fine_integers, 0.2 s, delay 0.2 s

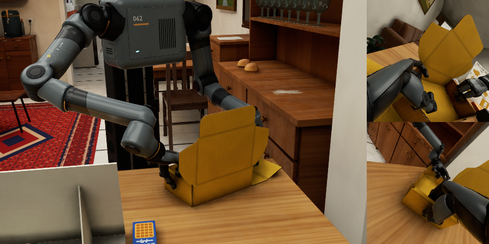R 466 -141 45, 1 15 -99, -2 99 15, 5, tips 17 35 122, 24 56 123, 6 56 122, -14 44 57. L 473 68 63, 0 -97 -22, -100 -2 7, 25, tips 18 -18 107, 26 -74 109, 6 -43 73, -13 -41 66. Base. Camera 1413 -722 589, -80 52 -30, 55 84 -3
46599,-14053,4452,-373,31198,2319,473,1664,3510,12225,2436,5617,12294,560,5648,12203,-1361,4353,5685,47286,6846,6276,14122,-13151,10524,2483,1831,-1758,10743,2650,-7437,10860,560,-4346,7302,-1317,-4068,6558,0,0,0

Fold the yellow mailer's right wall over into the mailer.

46544,-14311,4632,-248,30863,6006,0,1762,4131,12132,2436,5517,12294,560,5713,12228,-1365,4322,5702,47327,6977,5776,14117,-13027,10516,2465,1732,-1854,10717,2633,-7457,10848,560,-4379,7268,-1321,-4068,6525,0,0,0
